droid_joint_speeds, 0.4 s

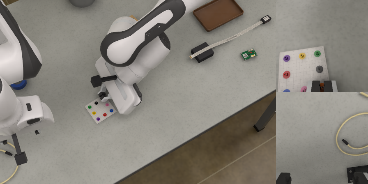R joints -1 -12 -14 164 -3 26 -175, 413 -445 154, 4 2 -100, -29 -96 -3, 80. L joints 2 65 59 116 61 -9 47, 389 -166 25, -12 -71 -69, -99 16 0, 4. Camera 913 -440 1248, -35 27 -90, 59 81 2

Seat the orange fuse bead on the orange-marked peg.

[0.00, 0.00, 0.00, 0.00, 0.00, 0.00, 0.00, 0.00, 0.00, 0.04, 0.00, -0.02, -0.02, -0.01, -0.02, 0.95]
